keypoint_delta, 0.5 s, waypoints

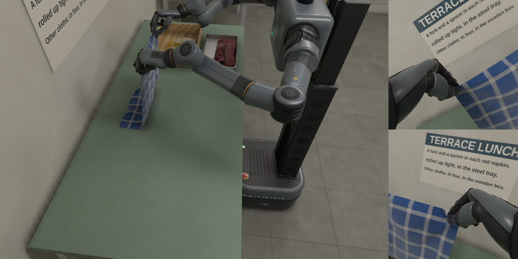R -165 642 1171, -48 76 -43, -86 -50 8, 0, tips 17 40 125, 24 53 125, 6 48 125, -14 43 56. L -189 636 893, -48 85 22, 86 51 -7, 0, tips 15 -37 124, 24 -50 125, 6 -47 124, -14 -42 57. Base. Camera 963, 1 73 68, 100 -1 0

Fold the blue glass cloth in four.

R532500497t503524491i499488495m500491495r500500500 L531501498504502499496497499t503478492i499512495m500508496r500501500 B500500500
